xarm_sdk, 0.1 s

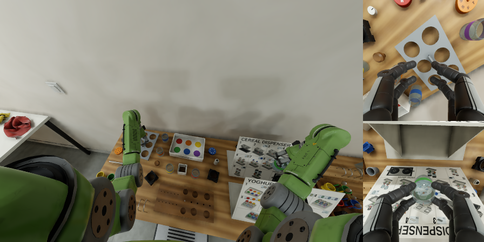R 431 -478 251, 0 0 -100, -5 100 0, 30, tips 19 -22 146, 18 24 147, -18 24 147, -18 -24 147. L 503 356 124, -1 0 -100, 65 76 -1, 29, tips 18 23 147, 18 -22 146, -18 -23 146, -18 22 146. Base. Camera 110 12 876, 63 10 -77, 16 -99 0
right.set_servo_cartesian([430.5, -477.9, 251.2, -179.8, 0.1, -177.1])
right.set_gripper_position(199)
right.move_thumb(18.6, -21.9, 146.0)
right.move_index(18.4, 23.7, 146.6)
right.move_middle(-18.4, 23.6, 146.7)
right.move_ring(-18.4, -23.9, 146.9)
left.set_servo_cartesian([503.0, 355.9, 123.7, -179.7, -0.2, 139.4])
left.set_gripper_position(198)
left.move_thumb(18.4, 23.0, 146.8)
left.move_index(18.4, -22.5, 146.2)
left.move_middle(-18.4, -22.5, 146.2)
left.move_ring(-18.4, 22.5, 146.2)
base.move(0.0, 0.0, 0.0)

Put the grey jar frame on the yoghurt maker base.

right.set_servo_cartesian([430.5, -478.1, 251.2, -179.9, 0.1, -177.1])
right.set_gripper_position(98)
right.move_thumb(18.0, -10.8, 142.0)
right.move_index(18.4, 5.6, 140.6)
right.move_middle(-18.4, 5.5, 140.7)
right.move_ring(-18.4, -4.9, 140.9)
left.set_servo_cartesian([516.9, 366.8, 110.4, -179.6, -0.2, 156.1])
left.set_gripper_position(201)
left.move_thumb(18.4, 22.5, 146.0)
left.move_index(18.4, -22.8, 146.3)
left.move_middle(-18.4, -22.8, 146.3)
left.move_ring(-18.4, 22.8, 146.3)
base.move(0.1, 0.0, 0.0)
